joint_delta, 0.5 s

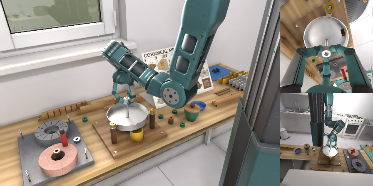R joints 27 4 108 -39 -99 -114, 343 -211 151, 0 0 -100, 25 97 0, 19, tips 0 -18 152, 16 9 152, -15 8 152. Torso joints 819. Base. Camera 140 552 633, 16 -85 -50, -98 -18 -2

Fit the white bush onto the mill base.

R500485378506607587485t500512495i487489492m515492491 B500500500
